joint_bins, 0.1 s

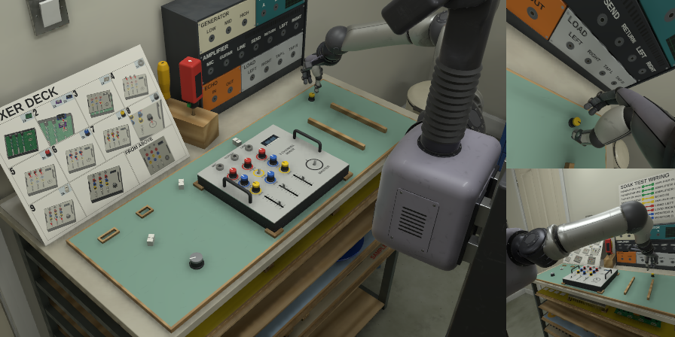R joints 135 68 19 82 -100 -38 53, 525 -488 72, -1 1 -100, 84 -55 -1, 36, tips 12 15 105, 20 64 106, 6 63 105, -8 34 55. Torso joints 728. Base. Camera -123 820 970, 42 -65 -64, -84 -54 0

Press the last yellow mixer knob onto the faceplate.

125 127 128 126 129 130 128 114 128 128 128 128 128 128 128 128 128 128 128 128 128 128 128 128
